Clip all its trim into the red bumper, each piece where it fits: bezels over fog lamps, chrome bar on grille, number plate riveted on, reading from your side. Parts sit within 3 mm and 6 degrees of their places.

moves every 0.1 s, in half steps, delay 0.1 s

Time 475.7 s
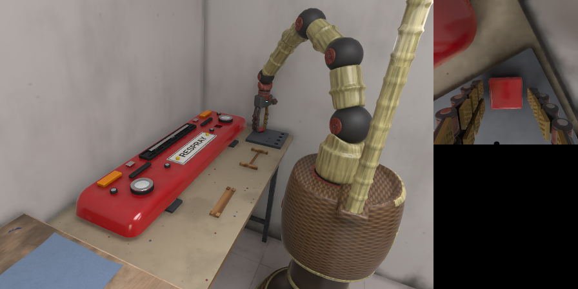C527 R567656615500600500579500562057e591518538

hold
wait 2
R502496499500500500460
R502496499500500500460
R501496497500500500460
hold
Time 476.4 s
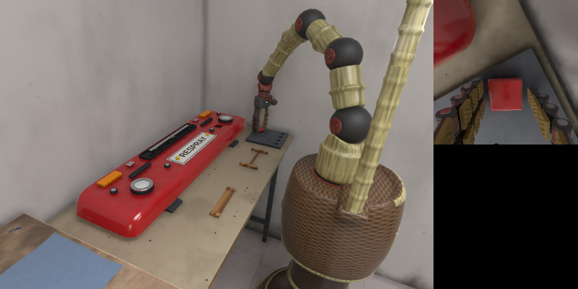C527 R567656615500600500579500562057e591518539

hold
hold
R501496497500500500460
R501496497500500500460
R501496497500500500490
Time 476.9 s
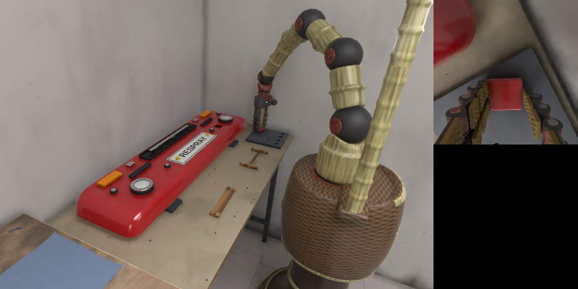C527 R567656615500600500579500562043e591518539

R502496499500500500490
R502496499500500500490
hold
R499486496
R495468493
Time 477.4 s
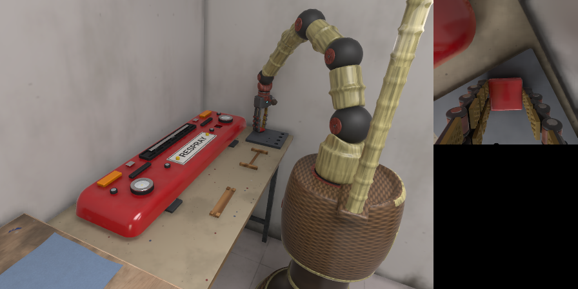C527 R567656615500600500579500562042e591518539

R482448488500494500500
R465432478500488500500
R450424469500484500500
R441418467500482500500
R435424462500482500500
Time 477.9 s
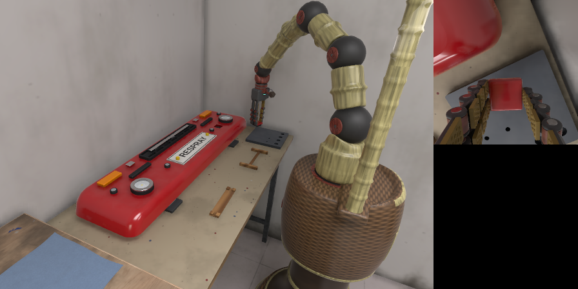C527 R558641610500600500573500569042e588508529

R427438457498484501500
R421452452498484501500
R416464451498482501500
R412474449500482500500
R411488447500484500500
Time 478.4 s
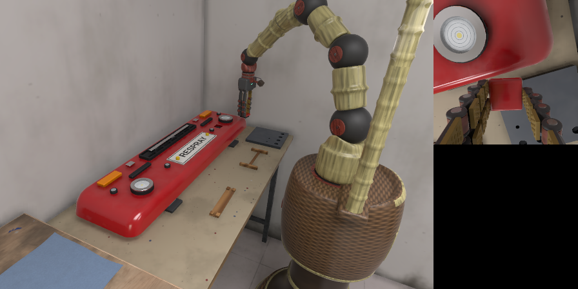C527 R538628598500600500561500579042e581503520

R408496447498484501500
R411498447499482503500
R415502449499482503500
R424508452499482503500
R445520465498486501500
